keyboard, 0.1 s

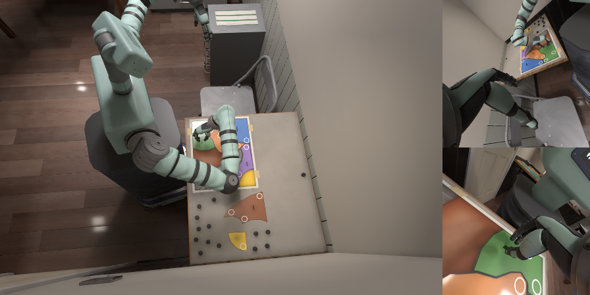R -44 1098 470, -4 99 -16, -100 -5 -4, 16, tips 13 25 105, 18 53 105, 3 54 106. L -49 855 881, 0 100 0, -57 0 82, 81, tips 13 10 103, 18 -89 104, 3 -90 105. Base. Camera 1137, 4 93 36, 100 -4 0

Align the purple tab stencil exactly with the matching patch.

R> d3 r7 s2 e4
